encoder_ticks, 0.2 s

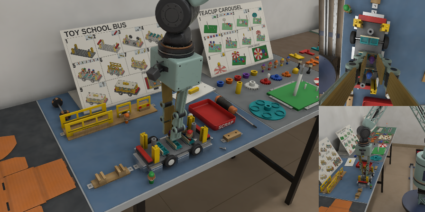R joints 51 34 108 0 37 -54, 483 -566 77, 0 0 -100, 4 -100 0, 26. Torso joints 22. Base. Camera 860 -19 579, -44 -72 -54, -86 51 2
2632,2439,3280,2047,2473,1437,26,22,0,0,2048

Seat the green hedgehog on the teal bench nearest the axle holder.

2632,2433,3278,2047,2480,1437,34,22,0,0,2048
